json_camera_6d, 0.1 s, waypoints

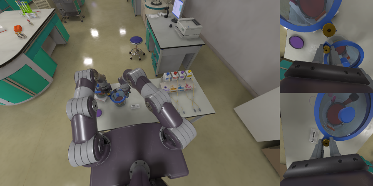R -128 19 939, 0 53 85, -61 -67 42, 23. L -305 6 946, -1 52 85, 91 -36 23, 23. Base. Camera 970, 0 -53 -85
{"right": {"position": [-0.128, 0.019, 0.939], "rotation": [-0.792, 0.519, -0.321, -0.610, -0.672, 0.419], "gripper": 0.023}, "left": {"position": [-0.305, 0.006, 0.946], "rotation": [-0.423, -0.777, 0.467, 0.906, -0.356, 0.228], "gripper": 0.023}, "base": [0.000, 0.000, 0.000]}

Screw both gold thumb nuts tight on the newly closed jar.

{"right": {"position": [-0.128, 0.019, 0.939], "rotation": [-0.723, 0.586, -0.367, -0.691, -0.615, 0.379], "gripper": 0.021}, "left": {"position": [-0.306, 0.007, 0.945], "rotation": [-0.516, -0.732, 0.444, 0.856, -0.438, 0.274], "gripper": 0.021}, "base": [0.000, 0.000, 0.000]}
